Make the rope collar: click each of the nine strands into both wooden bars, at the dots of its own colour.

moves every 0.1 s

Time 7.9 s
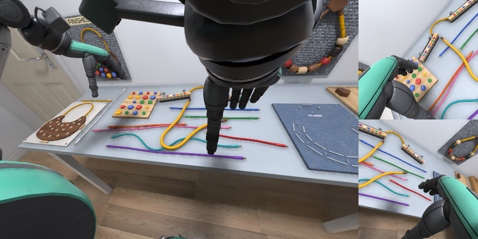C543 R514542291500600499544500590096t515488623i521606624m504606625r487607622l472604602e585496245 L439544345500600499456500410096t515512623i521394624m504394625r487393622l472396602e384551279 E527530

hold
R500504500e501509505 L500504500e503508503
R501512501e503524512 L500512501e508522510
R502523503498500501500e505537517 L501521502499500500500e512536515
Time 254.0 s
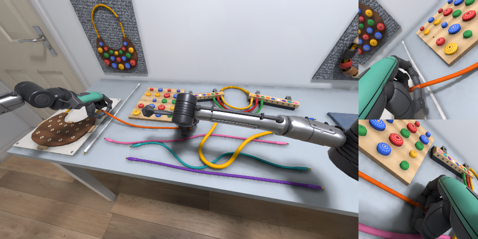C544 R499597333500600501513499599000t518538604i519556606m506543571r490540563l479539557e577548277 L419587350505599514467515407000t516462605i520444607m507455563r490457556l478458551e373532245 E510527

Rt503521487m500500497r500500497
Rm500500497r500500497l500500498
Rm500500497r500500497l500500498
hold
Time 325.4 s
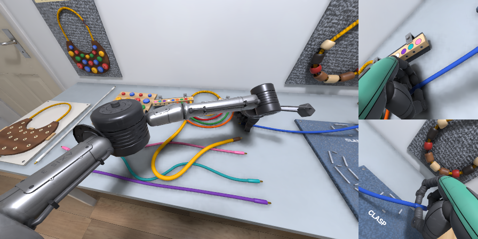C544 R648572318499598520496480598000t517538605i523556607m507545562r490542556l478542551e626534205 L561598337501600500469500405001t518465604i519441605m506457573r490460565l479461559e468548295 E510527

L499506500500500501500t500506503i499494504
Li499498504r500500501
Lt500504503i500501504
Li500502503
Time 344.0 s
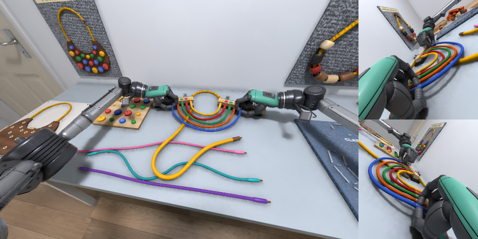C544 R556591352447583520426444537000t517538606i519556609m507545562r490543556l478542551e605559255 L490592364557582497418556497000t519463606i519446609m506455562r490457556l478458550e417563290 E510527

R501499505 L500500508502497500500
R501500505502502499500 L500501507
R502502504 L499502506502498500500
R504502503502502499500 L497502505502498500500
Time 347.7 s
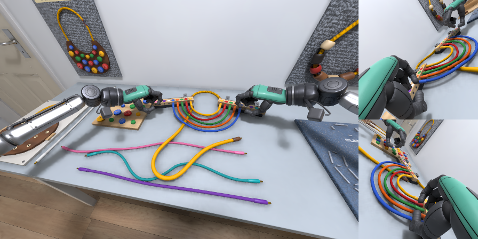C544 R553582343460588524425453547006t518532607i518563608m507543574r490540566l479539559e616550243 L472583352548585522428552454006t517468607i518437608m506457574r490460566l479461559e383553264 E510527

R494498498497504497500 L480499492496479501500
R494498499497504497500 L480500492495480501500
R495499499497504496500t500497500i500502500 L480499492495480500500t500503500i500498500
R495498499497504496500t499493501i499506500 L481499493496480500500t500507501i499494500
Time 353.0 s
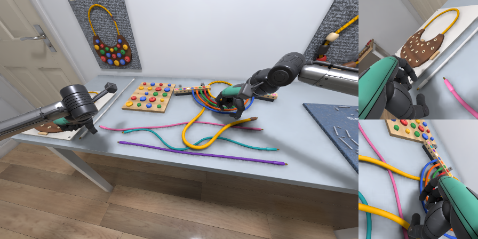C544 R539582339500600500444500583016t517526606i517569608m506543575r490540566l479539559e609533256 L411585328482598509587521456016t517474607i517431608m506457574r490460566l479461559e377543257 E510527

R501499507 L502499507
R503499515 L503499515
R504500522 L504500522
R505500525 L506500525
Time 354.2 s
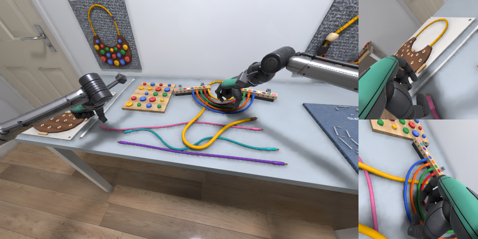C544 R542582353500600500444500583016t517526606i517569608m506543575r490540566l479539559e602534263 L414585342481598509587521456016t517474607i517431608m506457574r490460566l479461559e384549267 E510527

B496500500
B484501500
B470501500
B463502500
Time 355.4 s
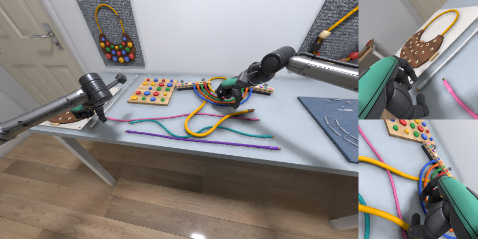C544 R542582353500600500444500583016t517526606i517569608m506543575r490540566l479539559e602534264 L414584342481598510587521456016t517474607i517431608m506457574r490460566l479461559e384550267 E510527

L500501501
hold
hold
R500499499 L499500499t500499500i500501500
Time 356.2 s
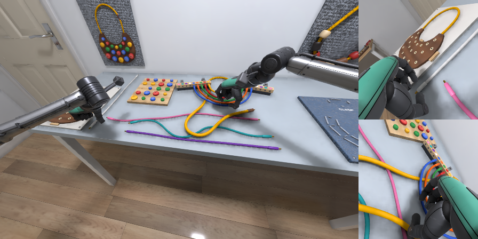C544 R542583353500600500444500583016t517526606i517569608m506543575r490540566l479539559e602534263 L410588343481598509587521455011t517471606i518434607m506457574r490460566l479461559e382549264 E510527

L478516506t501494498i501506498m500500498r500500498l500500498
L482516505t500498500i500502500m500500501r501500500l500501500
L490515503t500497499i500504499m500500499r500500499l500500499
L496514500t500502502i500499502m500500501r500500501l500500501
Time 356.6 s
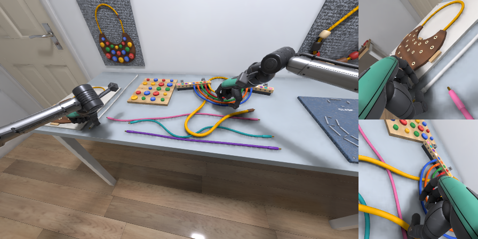C544 R542583353500600500444500583016t517526606i517569608m506543575r490540566l479539559e602534263 L402594345482598509587521455006t518468605i518437607m506457574r490460565l479461559e381548262 E510527

L500512499t500499499i500503499
L500509500t500502501i500499501r500500501
L500506500500501500500
hold
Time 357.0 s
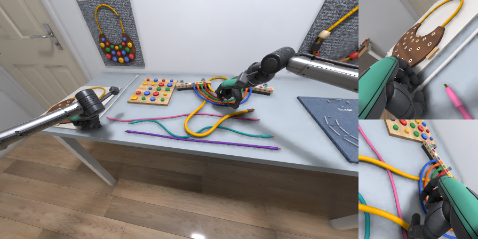C544 R542582353500600500444500583016t517526606i517569608m506543575r490540566l479539559e602534264 L402597346482598510587521455007t517468605i518437607m506457574r490460566l478461559e380549262 E510527

Lt500496501i500504500
L500505500500500501500i500505500
hold
Lt501497500i501505500
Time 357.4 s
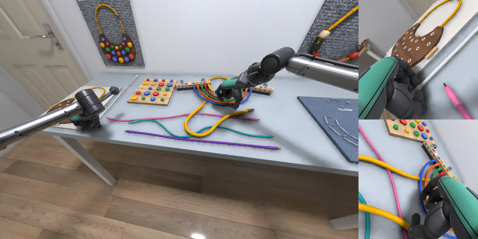C544 R541583353500600500444500583016t517526606i517569608m506543575r490540566l479539559e602535264 L403597346482598510587520454003t517467606i518441608m507457574r490460566l478461559e380549262 E510527

Lt501497500i501505500
Lt501497500i501505500
Lt501499499i500502499
Lt501493497i501507496m500500498r500500498l500500498
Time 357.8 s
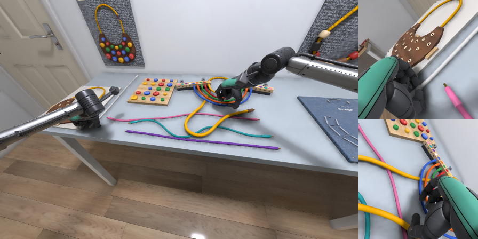C544 R541583353500600500444500583016t517526606i517569608m506543575r490540566l479539559e602534263 L403597346482598510587521454000t517466606i519444608m507457574r490460566l478461559e380549262 E510527

Lt502487494i502512493m500500497r500500497l501500497
Lt502486493i502513492m500500497
Lt502486493m500500497r500500497l501499497
Li502513492m500500497r500500497
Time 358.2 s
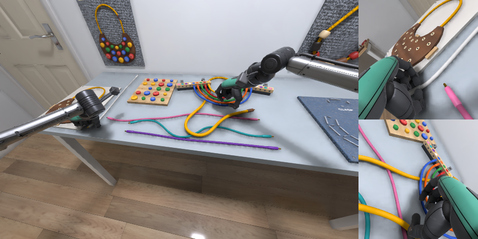C544 R542582353500600500444500583016t517526606i517569608m506543575r490540566l479539559e602534263 L403597346482598510587521454000t517464605i521445608m507457570r490460563l479460556e380549262 E510527

L499504499m500500497l500500498
Lm500500497r500500497l500500498
hold
Lt502486493m500500497r500499497l500499498
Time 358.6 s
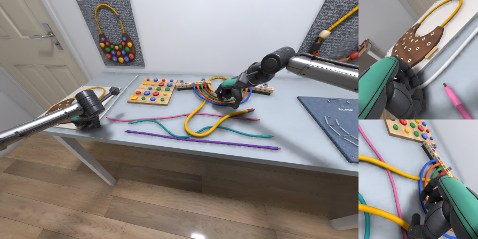C544 R542582353500600500444500583016t517526606i517569608m506543575r490540566l479539559e602534263 L402597346482598510587521454000t517464605i519445608m507457566r490460559l479460553e380549261 E510527

hold
hold
L499500499m500499498r499499499l500499499
L499497499m500499499
L499497500t502491495i502508494m500500501r500500501l500500501
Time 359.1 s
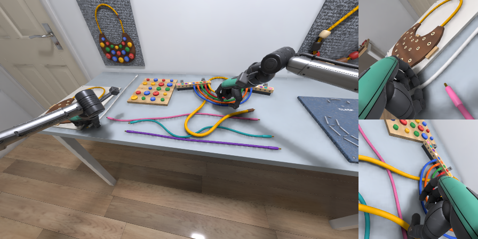C544 R542583353500600500444500583016t517526606i517569608m506543575r490540566l479539559e602534263 L402597345482598510587521454000t517464606i519445608m507456563r490459557l478458552e380549261 E510527

Lt501499499i500499498m500500506
Lt501505502i499492500m500499508r500501506l500502504
Lt500507502i498491500m500499507l501502507
Lt500506501i499492501m500500505
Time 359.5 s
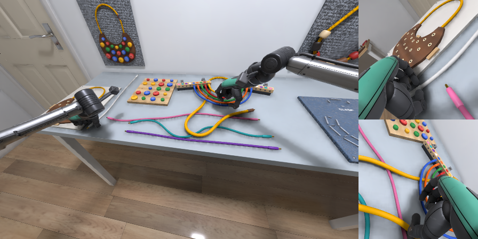C544 R542582353500600500444500583016t517526606i517569608m506543575r490540566l479539559e602534263 L402597345481598510586521454006t518468607i518439608m507455571r490460562l478460556e380549261 E510527

Li500497500r500500502
Lt500500499r500500502
L500500500499500499500i500501500r500500502
L500504500497500495500r500500502
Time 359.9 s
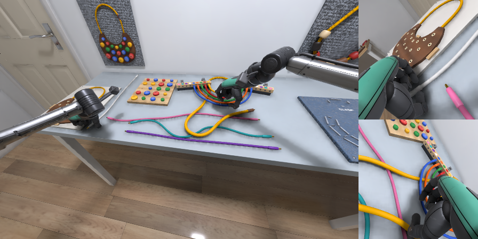C544 R542582353500600500444500583016t517526606i517569608m506543575r490540566l479539559e602534263 L402597345482598510587521454009t517470606i518436608m507456574r490460565l479461559e380549261 E510527

L500507500495500490500
L499506500496500492500
hold
L500506499499500499500t500498501i500502501
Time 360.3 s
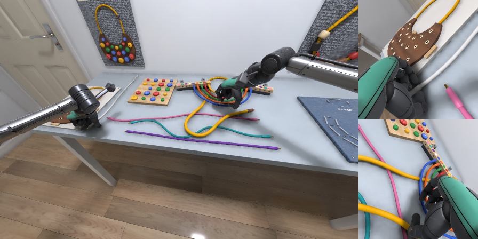C544 R542582353500600500444500583016t517526606i517569608m506543575r490540566l479539559e602534264 L402597346490599506588511454008t517470606i518437607m507456574r490460566l479461560e380548261 E510527

Lt500496500i500504501
Lt500496500
Lt500497500i500504501
Lt500498500i501505500
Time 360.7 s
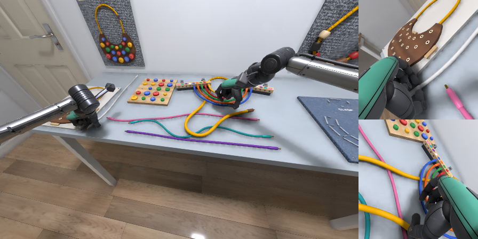C544 R542583353500600500444500583016t517526606i517569608m506543575r490540566l479539559e602534263 L402597346490599506588512454004t517466606i518439608m507456574r490460566l479461560e380548261 E510527

Lt500498500
Lt500498500i501505500
Lt500498500i500505500
Lt500498500i500505500
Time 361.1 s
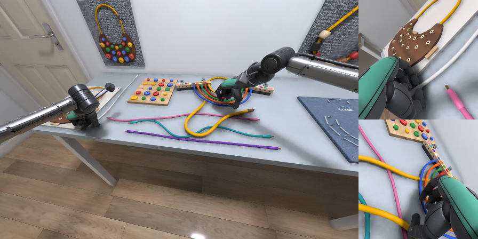C544 R542582353500600500444500583016t517526606i517569608m506543575r490540566l479539559e602534264 L402597346490599506588512454000t517464607i518440609m507456574r490460566l479461560e380548261 E510527

Lt500498500i501506499
Lt500498500i501506499
Lt500498500
Lt500502500i500502499
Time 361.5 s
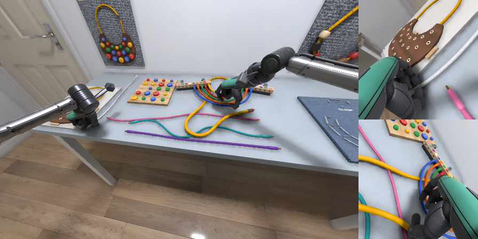C544 R542582353500600500444500583016t517526606i517569608m506543575r490540566l479539559e602534264 L402597346490599507588512454000t517462607i518441609m507456574r490460566l479461560e380548261 E510527

Lt500497497i501507496m500500499r500500499l500500499
Lt501493495i502511494m500500497r500500497l500500497
Lt501494496i502510495
Lm500500497r500500497
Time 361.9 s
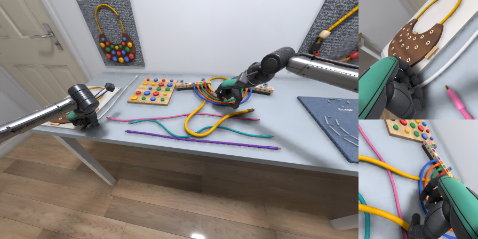C544 R542582353500600500444500583016t517526606i517569608m506543575r490540566l479539559e602534263 L402597346490599506588512454000t518462606i518441608m507456571r490460563l479461557e380548261 E510527

Lt501493496i502510495m500500497r500500497l501499498
Li502511495m500500497l501499498
Lt501492496m500500497r500499497l500499498
hold
Lt501491495i502513494m500500497r500499498l500499498
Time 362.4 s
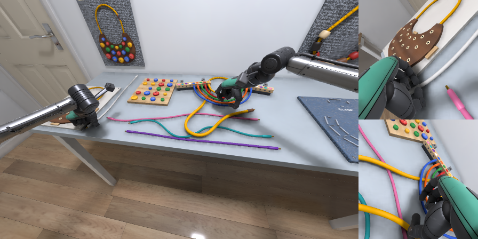C544 R542582353500600500444500583016t517526606i517569608m506543575r490540566l479539559e602534263 L402597346490599506588512454000t518462606i518441608m507456567r490459560l479460554e380548261 E510527

L502506499t501490494m500500499r500499499
L502504499i503514493
L502499499t502489493
L502492499499501500500i503515492m500500501r500500501l500501501
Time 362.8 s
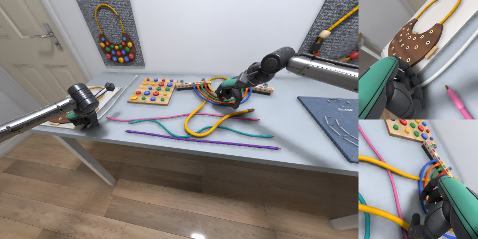C544 R542582353500600500444500583016t517526606i517569608m506543575r490540566l479539559e602534263 L402597345491599506588511454000t518462606i518442608m507456566r490458559l479459553e380548261 E510527

L501481500500501502500t502487492i503515491
L500470502502502504500
L501461505504504505500t502485491
L502455508504506507500t502485490i502515490r500500499
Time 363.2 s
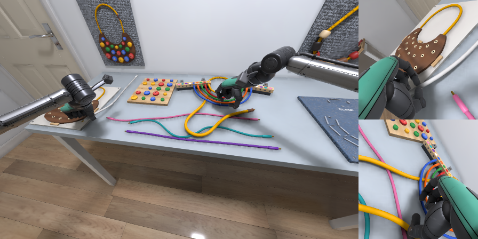C544 R542582353500600500444500583016t517526606i517569608m506543575r490540566l479539559e602534263 L403586346486599508586516451000t518463606i519443608m507456567r490458559l478460554e380546261 E510527

L502449510505506508500e502491507
L503447512504507507500t502484489i502516489m500500499l500499499e504491510
L503445514504507506500e506492512
L503444516503507504500t502482488i503517488e508495514
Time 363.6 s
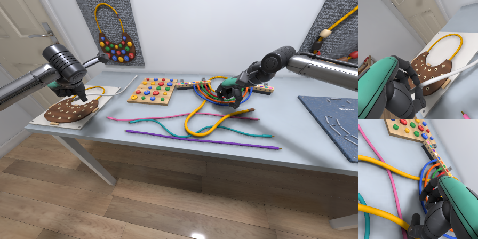C544 R542582353500600500444500583016t517526606i517569608m506543575r490540566l479539559e602534263 L403565352478596516579527445000t518463606i520443608m507456566r490458559l478459553e381543264 E510527

L502444517503506504500e510491517
L503445517503506503500i503518487r500499499e511491518
L503444516503506503500t503481487i504519487m500500499l501500499
L503444516503507503500
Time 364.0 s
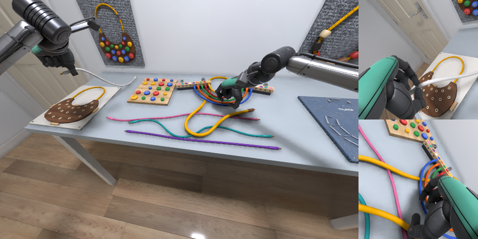C544 R542582353500600500444500583016t517526606i517569608m506543575r490540566l479539559e602534263 L404542359475595521573533439000t518463606i519443608m507456565r490458558l478459553e386539272 E510527

L503445515504507504500t503480486i504520486
L503447514504506504500
L503448513504506504500t503479485i504521485m500499499r499500499
L503448512505506504500t503478484e513480512
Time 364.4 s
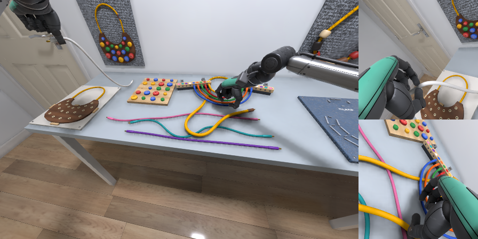C544 R542582353500600500444500583016t517526606i517569608m506543575r490540566l479539559e602534263 L405520365472592527565539435000t518463607i519443608m507456565r490458558l479459552e392534280 E510527

L502449511505506504500
L502449510505506504500t504477483i505522483l500500499
L503451511505506503500
L503451511505506504500t504476482i505523482m500500499r500499499
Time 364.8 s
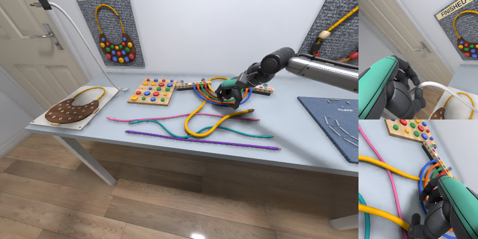C544 R542583353500600500444500583016t517526606i517569608m506543575r490540566l479539559e602534263 L406500371471589535557546432000t518463607i518443608m507455564r490458557l478459552e399525284 E510527

L504452510505506504500
L506454508505506504500
L513460505505506503500t503475480l500499500
Re500501500 L522468502504506502500e515481504
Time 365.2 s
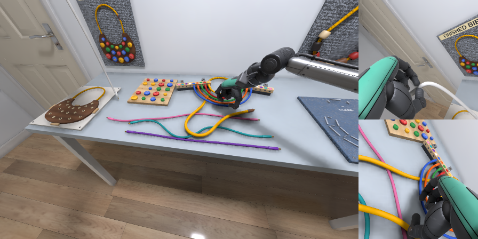C544 R542583353500600500444500583016t517526606i517569608m506543575r490540566l479539559e602534263 L409481374470585543549553431000t518463608i519443608m507455563r490457556l478459551e406517288 E510527

L532477498502506501500t503474480i505524482e515486504
L542485493501506501500e515491505
L548492490501506501500e515495506
L551495488501506500500t503473478i505524481e514495505
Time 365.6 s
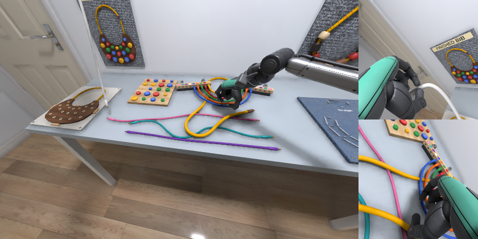C544 R542583353500600500444500583016t517526606i517569608m506543575r490540566l479539559e602535263 L425475373472584547542555428000t518464608i519444608m507455563r490457556l478458551e412512290 E510527

L552497488500506500500
L553495487500506500500
L552497489500506500500
L550497491500506500500
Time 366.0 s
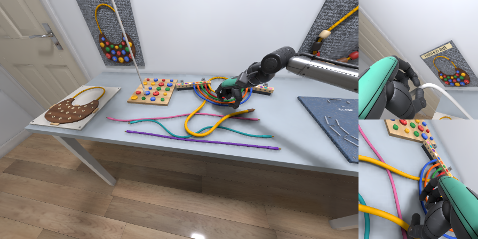C544 R542582353500600500444500583016t517526606i517569608m506543575r490540566l479539559e602535263 L446473368476583550536555425000t518464608i519445608m507455563r490457556l478458551e420510292 E510527

L548499495500505500500
L546500498499503500500
L544500501499502499500
L542500503500502500500e527491501
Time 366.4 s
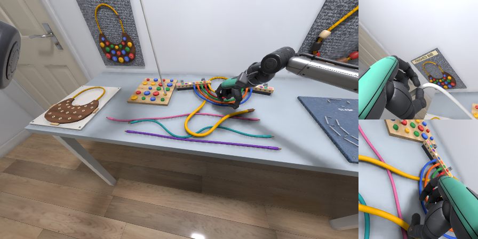C544 R542583353500600500444500583016t517526606i517569608m506543575r490540566l479539559e602535263 L465473367479584550533555423000t518464609i519445608m507455563r490457556l478458551e432507294 E510527

L541502505501502500500
L541502505500502500500
L542503505
L541502505500502500500
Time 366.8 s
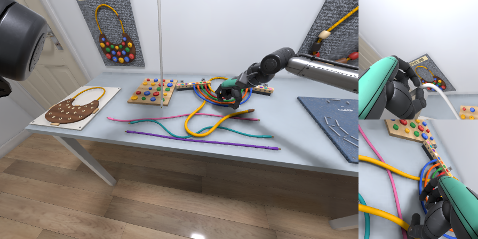C544 R542583353500600500444500583016t517526606i517569608m506543575r490540566l479539559e602535263 L482474369480584551531554422000t518464609i519445608m507455563r490457556l478458551e444504294 E510527

L538502505
L532501504
L524500503501501500500
L516500502
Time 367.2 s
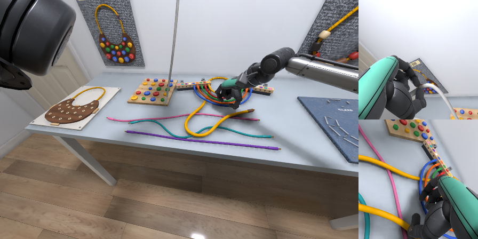C544 R542583353500600500444500583016t517526606i517569608m506543575r490540566l479539559e602535263 L495475371480584551529555422000t518464609i519445608m507455563r490457556l478458551e455502292 E510527

L509500501
hold
hold
hold
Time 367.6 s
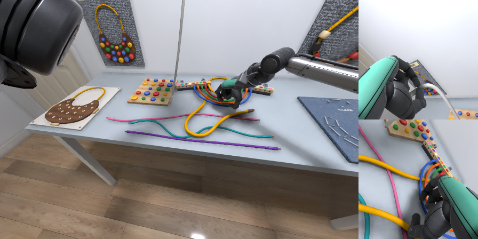C544 R542583353500600500444500583016t517526606i517569608m506543575r490540566l479539559e602535263 L498475371481583552529555422000t518464609i519445608m507455563r490457556l478458551e457502292 E510527

hold
hold
hold
hold
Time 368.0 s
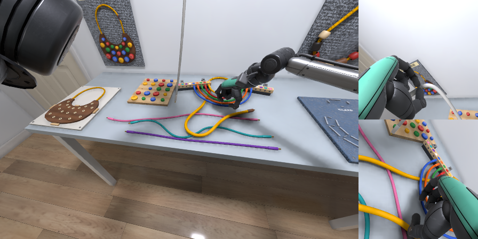C544 R542583353500600500444500583016t517526606i517569608m506543575r490540566l479539559e602535263 L498475371481583552529555422000t518464609i519445608m507455563r490457556l478458551e457502292 E510527

hold
hold
hold
hold
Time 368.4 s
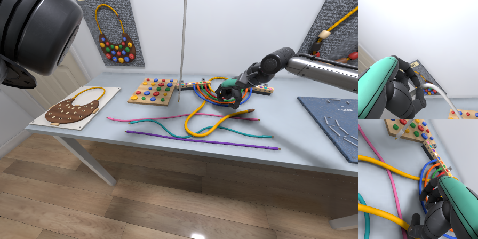C544 R542583353500600500444500583016t517526606i517569608m506543575r490540566l479539559e602535263 L498475371481583552529555422000t518464609i519445608m507455563r490457556l478458551e457502292 E510527

hold
hold
hold
hold
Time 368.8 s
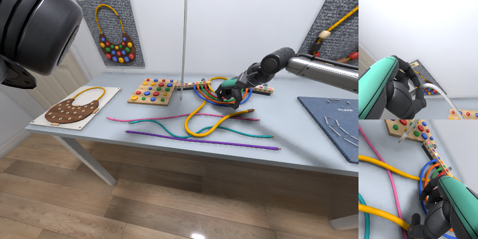C544 R542583353500600500444500583016t517526606i517569608m506543575r490540566l479539559e602535263 L498475371481583552529555422000t518464609i519445608m507455563r490457556l478458551e457502292 E510527

hold
hold
hold
hold
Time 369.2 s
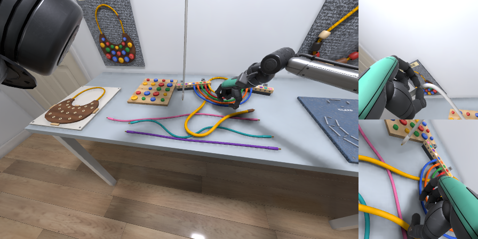C544 R542583353500600500444500583016t517526606i517569608m506543575r490540566l479539559e602535263 L498475371481583552529555422000t518464609i519445608m507455563r490457556l478458551e457502292 E510527

hold
hold
hold
hold
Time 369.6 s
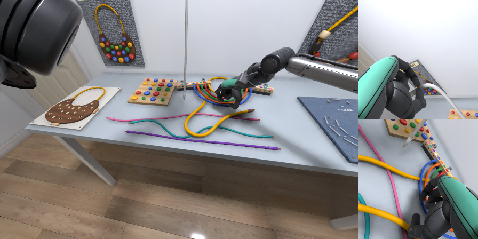C544 R542583353500600500444500583016t517526606i517569608m506543575r490540566l479539559e602535263 L498475371481583552529555422000t518464609i519445608m507455563r490457556l478458551e457502292 E510527

hold
hold
hold
hold
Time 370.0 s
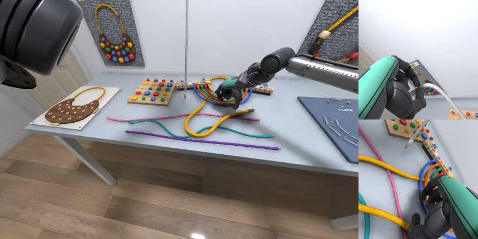C544 R542583353500600500444500583016t517526606i517569608m506543575r490540566l479539559e602535263 L498475371481583552529555422000t518464609i519445608m507455563r490457556l478458551e457502292 E510527

hold
hold
hold
hold
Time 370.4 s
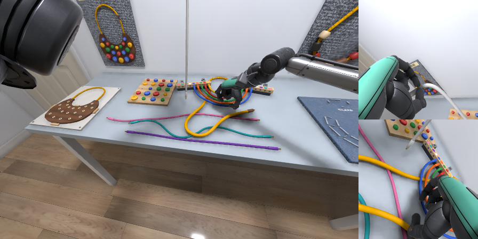C544 R542583353500600500444500583016t517526606i517569608m506543575r490540566l479539559e602535263 L498475371481583552529555422000t518464609i519445608m507455563r490457556l478458551e457502292 E510527

hold
hold
hold
hold
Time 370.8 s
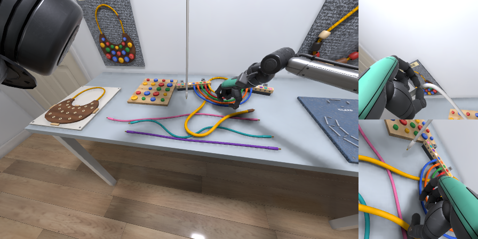C544 R542583353500600500444500583016t517526606i517569608m506543575r490540566l479539559e602535263 L498475371481583552529555422000t518464609i519445608m507455563r490457556l478458551e457502292 E510527

hold
hold
hold
hold
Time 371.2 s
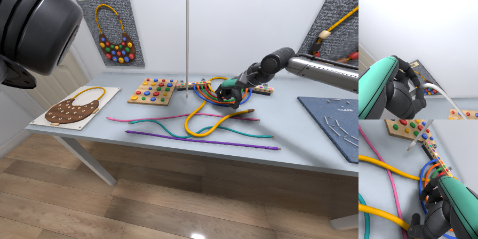C544 R542583353500600500444500583016t517526606i517569608m506543575r490540566l479539559e602535263 L498475371481583552529555422000t518464609i519445608m507455563r490457556l478458551e457502292 E510527

hold
hold
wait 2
L500503500
L500508500
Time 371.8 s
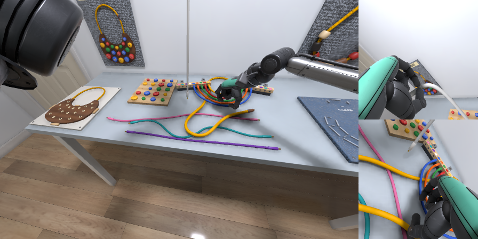C544 R542583353500600500444500583016t517526606i517569608m506543575r490540566l479539559e602535263 L498476371481583552529555422000t518464609i519445608m507455563r490457556l478458551e457502292 E510527

L499516500
L499522499
L499528499e485517510
L497530498499500499500
